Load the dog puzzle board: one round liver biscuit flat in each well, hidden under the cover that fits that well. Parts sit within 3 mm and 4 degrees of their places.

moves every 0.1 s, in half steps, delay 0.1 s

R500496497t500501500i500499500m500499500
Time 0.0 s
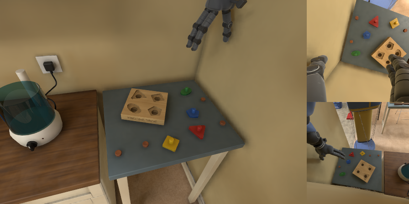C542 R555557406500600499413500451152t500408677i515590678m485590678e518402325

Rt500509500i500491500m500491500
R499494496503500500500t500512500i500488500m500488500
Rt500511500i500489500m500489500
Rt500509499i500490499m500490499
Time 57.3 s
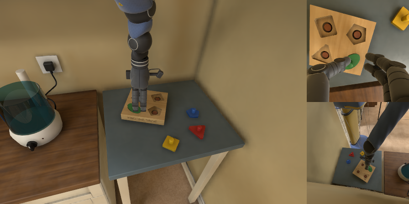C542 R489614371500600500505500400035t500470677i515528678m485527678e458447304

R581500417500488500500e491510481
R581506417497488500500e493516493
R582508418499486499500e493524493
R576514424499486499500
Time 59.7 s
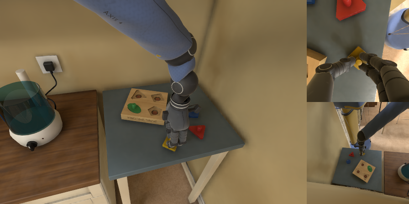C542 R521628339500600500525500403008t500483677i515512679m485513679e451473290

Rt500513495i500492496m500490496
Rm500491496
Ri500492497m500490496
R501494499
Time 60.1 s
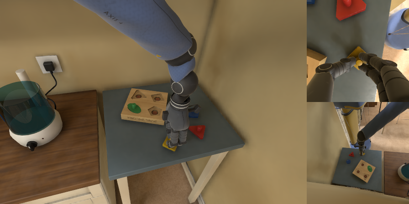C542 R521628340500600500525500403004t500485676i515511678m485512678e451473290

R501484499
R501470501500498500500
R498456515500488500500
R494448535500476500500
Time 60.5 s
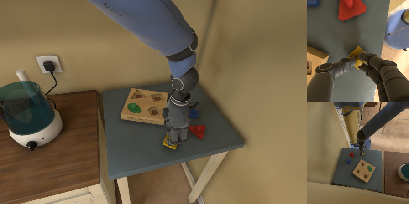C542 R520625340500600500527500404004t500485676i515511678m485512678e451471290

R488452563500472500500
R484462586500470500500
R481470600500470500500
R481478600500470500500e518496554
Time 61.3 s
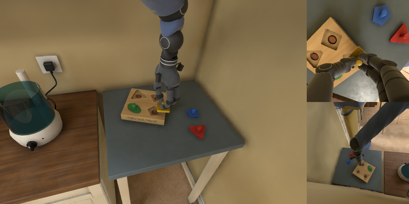C542 R512613377500600499565499424004t500485676i515511678m485512678e456463306

R482504593501470501500e521530555
R486510582501470501500e521534549
R488514558501474501500e517532539
R495522532501478501500
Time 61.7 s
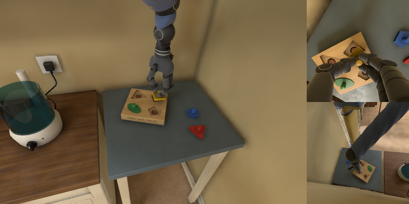C542 R508615396501600499580499440004t500485676i515511678m485512678e460468317

R495508515
R501504501503496500500
hold
R503496497501500501500
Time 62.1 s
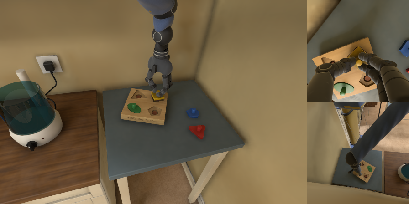C542 R507618400501600500585499447004t500485676i515511678m485512678e461472319

hold
R501498499
R500502497
R502508496500502500500
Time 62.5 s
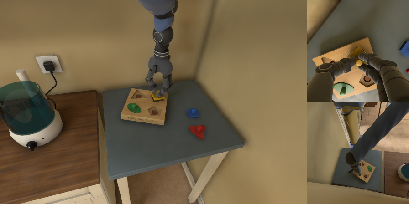C542 R507618400500600500585500447004t500485676i515511678m485512678e461472320

R503510497
R503512497
R501512499
R501510499
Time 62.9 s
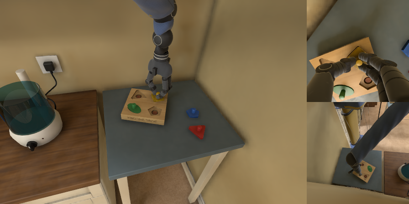C542 R507621399500600500584500446004t500485676i515511678m485512678e462474320

R501504499
R503500497
hold
hold
Rt500506498i500496498m500495498
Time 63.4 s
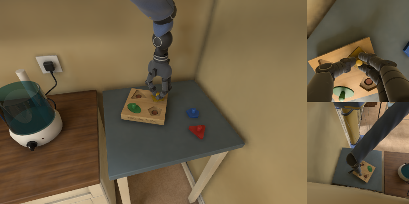C542 R507622400500600500584500446005t500484676i515511678m485512678e462476320

R503498497t500499500i500499500m500499500
Rt500498500i500502500m500502500
Rt500497500i500503500m500503500
Rt500497500i500505500m500504500
Rt500492500i500511500m500511500
Rt500485500i500517500m500517500
R503486497t500484500m500518500
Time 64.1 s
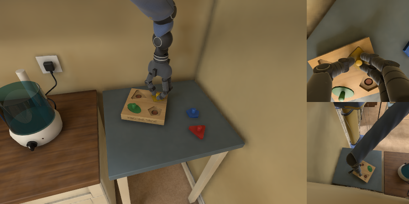C542 R507622399500600500584500446016t500479676i515518678m485517678e462475320

R503468497t500486500i500509500m500515500
R514460492t500498500i500502500m500504500
R535462484t500504500m500497500
R558472474t500506500i500499500
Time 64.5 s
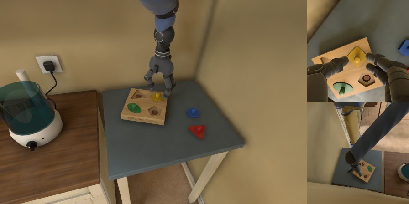C542 R509616399500600500584500446043t500465676i515529678m485532678e461472319

R575482469t500504500
R586494463e513508526
R589500461
R589504461
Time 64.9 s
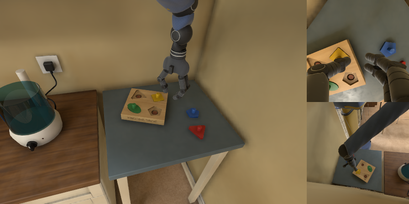C542 R525614392500600500584500446035t500470676i515528678m485528678e462471322

R588508462500502500500
R582514465
R573518467
R556522475
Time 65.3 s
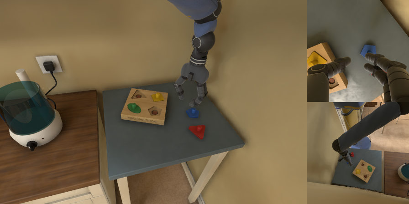C542 R543617385499600501584501445035t500471676i515528678m485528678e466476328

R536526483
R519520491
hold
hold
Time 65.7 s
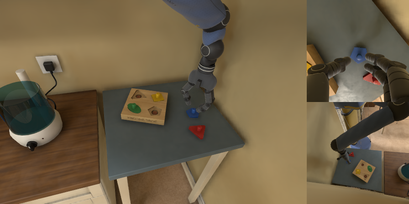C542 R549622382500600500584500445035t500471676i515528678m485528678e469482333

R503498497
R504508499t500504500i500496500m500496500
R503518500
R503524500i500496500m500496500
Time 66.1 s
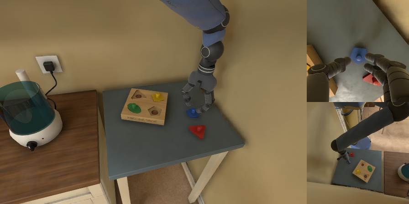C542 R550624382500600500584500445030t500473676i515526678m485526678e469484333

R503522500t500504500i500496500m500496500
R501516499t500504500i500496500m500496500
R501510499i500496500m500496500
R503504497t500504500i500496500m500496500
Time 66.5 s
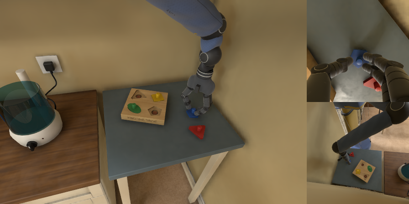C542 R550628383500600500584500445022t500477676i515522678m485522678e470486333

Rt500504500i500496500m500496500
Ri500496500m500496500
Rt500504500i500496500m500496500
Rt500504500i500496500m500496500
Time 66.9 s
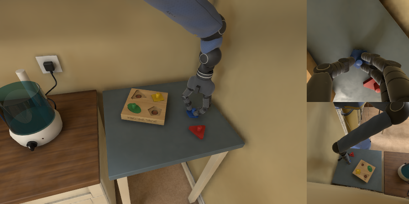C542 R550629382500600500584500445014t500481676i515517678m485518678e470487333

Ri500496500m500496500
Rt500504500i500496500m500496500
Rt500499500i500501500m500501500
Rt500504499i500498499m500497499
Rt500508496i500494497m500494497
Rt500511496i500492497m500492497
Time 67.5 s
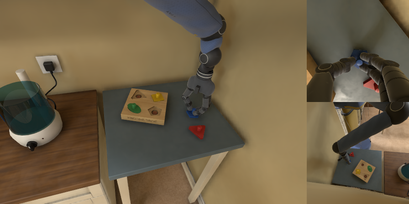C542 R550628382500600500584500445008t500484676i515515678m485515678e470487333

Ri500492497m500492497
R501494499m500492497
R501484499t500509496
R497470497
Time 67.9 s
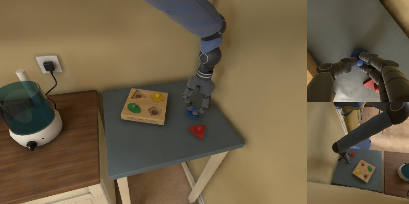C542 R550628383500600500584500445004t500486676i515513677m485514677e470487333

R482462495
R459460491499498499500
R435460489499496499500
R418464486500496500500e464458441
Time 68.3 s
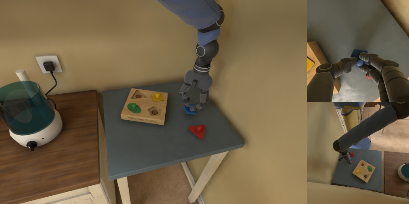C542 R544621382500600500584500446004t500487675i515513677m485514677e467481329

R410470485500496500500e465460439
R408476487500496500500
R408482487500496500500
R408484487501496501500
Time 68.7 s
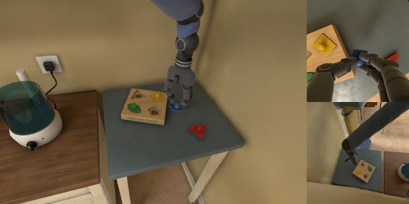C542 R524615379500600500586500448004t500487675i515513677m485514677e459473315

R413492486501496501500
R424502486500496500500
R447512490
R468516495500498503500
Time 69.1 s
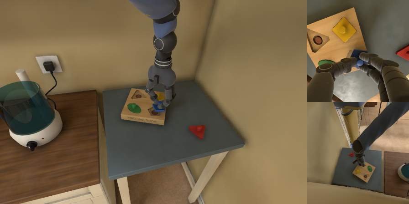C542 R506615376501600500587499451004t500487675i515513677m485514677e454469302

R486512497500498503500
hold
hold
hold
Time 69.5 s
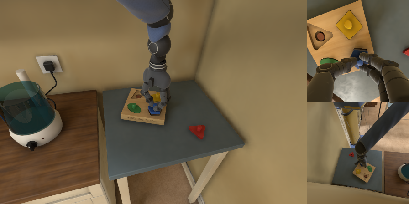C542 R503618376500600500588500452004t500487675i515513677m485514677e454471300

R503502497500498500500e503504509
R504508499501496499500
R504512499
R503512497
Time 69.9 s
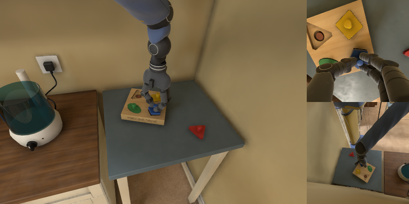C542 R504619376500600500588500453004t500487675i515513677m485514677e454471301

R501510499
R503510497
R503508497
hold
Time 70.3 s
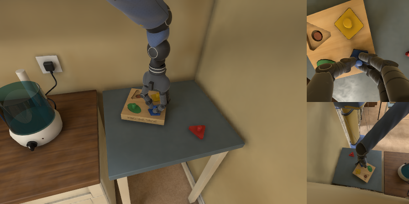C542 R503622376500600500588500453004t500485676i515511676m485512677e454473301

hold
Rt500507497i500496499m500495498
R503496497t500498499i500504500m500503500
Rt500488501i500512501m500512501
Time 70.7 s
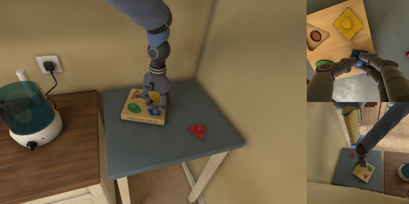C542 R504622376500600500588500453004t500486675i515512677m485513677e454474301

Rt500485501i500515501m500514501
Rt500486502i500515501m500514501
Ri500508501m500511501
R501494499t500498500i500503500m500508500
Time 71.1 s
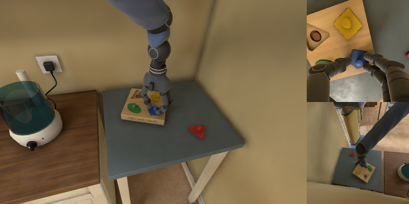C542 R504622376500600500588500453034t500470677i515527678m485527678e454474301

R501480499
R504464496t500501500m500501500
R524458488500494500500m500497500
R550464478500486500500
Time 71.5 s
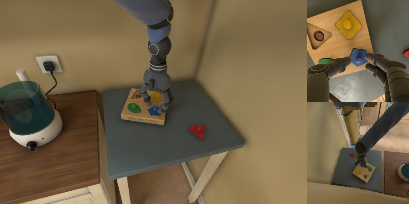C542 R504617376500600500589500454036t500471676i515528678m485531678e453471300

R575478466500482500500m500497500
R589488461500482500500e509514527
R598496458500482500500
R596500457500482500500
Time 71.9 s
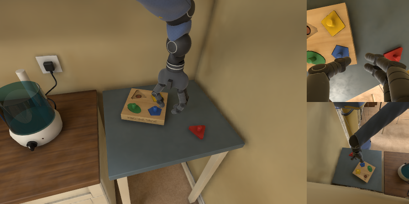C542 R520614369500600501594500465034t500471677i515528678m485528678e454471302

R596504457499484499500
R595508458499484499500
R588516459499482499500
R576522465499482501500
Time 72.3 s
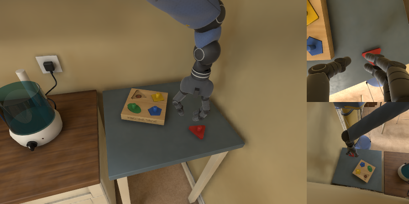C542 R540615360500600501597500478034t500471677i515528678m485528678e457478310

R556526475499484501500
R535524484500488500500
R516514491
hold
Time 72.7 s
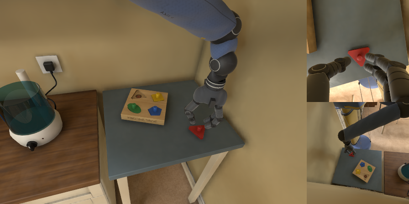C542 R551621356500600500599500488034t500471677i515528678m485528678e461487317

hold
hold
R501510499t500504500i500497500m500496500
R499520499t500505500i500496500
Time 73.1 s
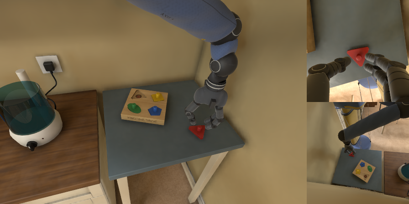C542 R551622356500600500599500488033t500471677i515528678m485527678e461488317

R499524499t500505500i500496500m500496500e503518500
R500522497t500505500i500496500m500496500
R503518497t500505500i500496500m500496500
R503512497500498500500t500505500i500496500m500496500
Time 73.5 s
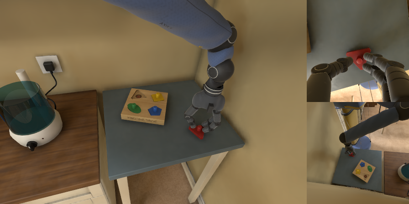C542 R550627356500600500599500488023t500477677i515523678m485523678e461491317

R501504499t500505500i500496500m500496500
Rt500505500i500496500m500496500
Rt500505500i500496500m500496500
Rt500505500i500496500m500496500
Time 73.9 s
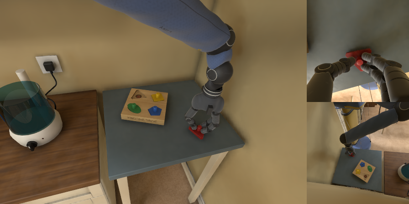C542 R550628356500600500599500489012t500484677i515518678m485518678e461493317

Rt500505500i500496500m500496500
Rt500501500i500496500m500496500
Rt500503499i500499500m500499500
Rt500507497i500496498m500496498
Rt500512495i500493497m500493497
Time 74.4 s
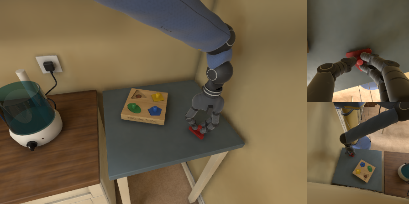C542 R550628356500600500599500489007t500486677i515516678m485515678e461493317

Rt500512494i500491496
R503496497t500511495i500490496m500492497
R503484497
R500470500500502500500
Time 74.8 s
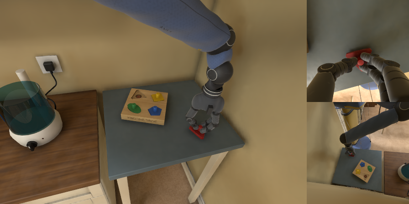C542 R550627356500600500599500489004t500489676i515516678m485514677e461492317

R484456509500512500500
R468448521500524500500
R448446538500530500500
R430450551500530500500
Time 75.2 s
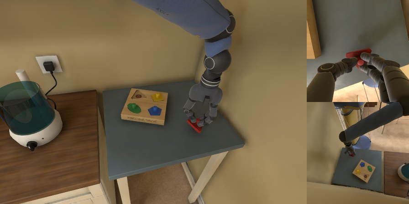C542 R544618360500600500597500474004t500489676i515516678m485514677e459481315

R420458558500530500500
R417464558500530500500
R416470559501530501500e495452486
R414474561501530501500
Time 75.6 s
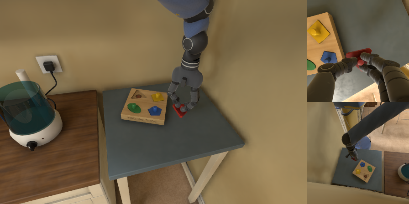C542 R528611372500600499590499456004t500489676i515516678m485514677e457472310

R416478562501530501500
R414482561500530500500
R414488561500530500500
R413492562501530501500
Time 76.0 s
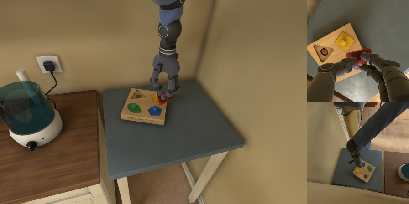C542 R507607387501600499576499435004t500489676i515516678m485514677e457462309

R414500561501530501500e510488523
R416510559501528501500e514500533
R427522554501528501500e516510537
R440534545501530501500
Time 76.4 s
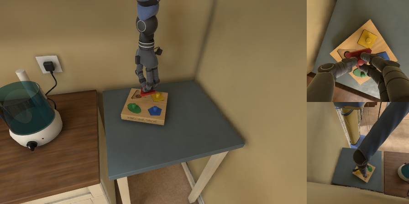C542 R491609398501600499562499422004t500489676i515516678m485514677e459460313

R462538527503526500500
R483536511504522502500
R497520500503512503500
R502504496
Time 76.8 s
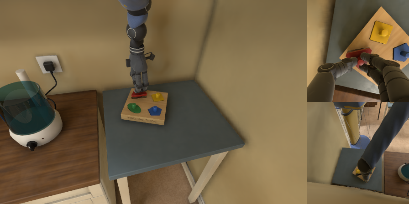C542 R483618404501600500547499412004t500489676i515516678m485514677e461464318

hold
hold
hold
hold
R501502499500506500500
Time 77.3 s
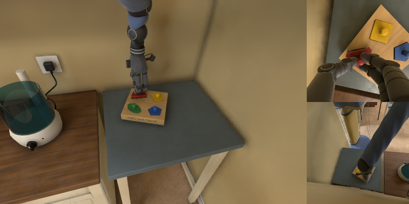C542 R483618404500600500547500412004t500489676i515516678m485514677e461464318

R503506500500510500500
R504510499
R503510497
R501512499
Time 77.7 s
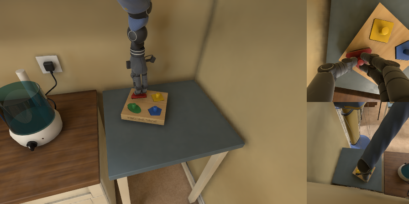C542 R483620404500600500543500410004t500489676i515516678m485514677e462466320

R501510499t500509496i500489496
R503506497
hold
hold
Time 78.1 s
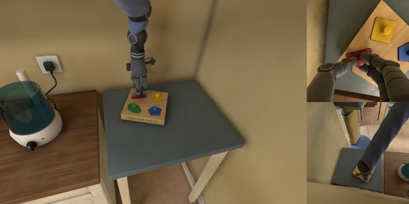C542 R483622404500600500543500410004t500488676i515515677m485514677e462467320

Rt500505498i500495498m500497499
R503498497t500501500i500501500m500501500
R503496497t500499500i500502500m500502500
Rt500497500i500503500m500503500
R503494497t500496500i500504500m500504500
R503490497t500489500i500508500m500509500
R501474499t500481500i500517500m500519500
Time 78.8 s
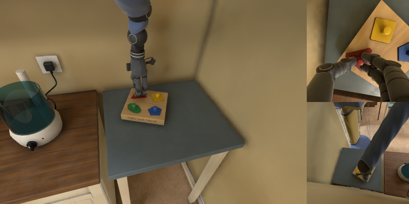C542 R483622404500600500543500410010t500485676i515519678m485516677e462467320

R502456496t500480500i500517500
R505434490i500511500m500512501
R511420482
R517414468
